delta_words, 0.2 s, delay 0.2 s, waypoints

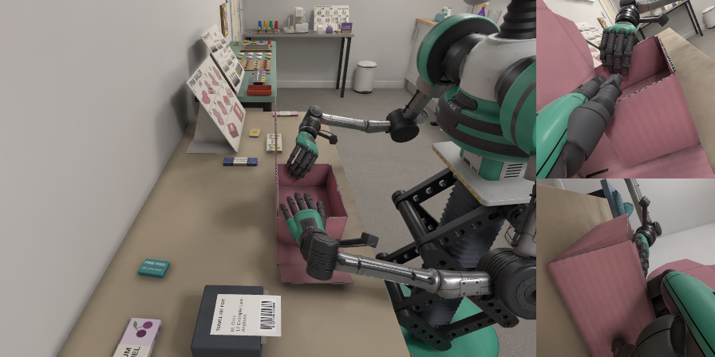R 85 516 815, -51 74 -44, 24 -37 -90, 9, tips 13 33 123, 21 61 124, 4 53 126, -13 56 121, -28 61 110. L 106 549 584, 7 87 48, 19 46 -87, 28, tips 50 -105 74, 27 -143 97, 4 -153 102, -18 -145 98, -40 -124 84. Base. Camera 560, 0 55 84, 100 0 0

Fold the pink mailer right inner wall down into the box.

R left 4 down 15 near 4 ccw 1 close 9t503510498i500495500m500494497r501499500l501496499 L right 1 down 7 near 1 tipright 1 open 1t502500501i500501501m500500500r500501501l500501501 B500500500
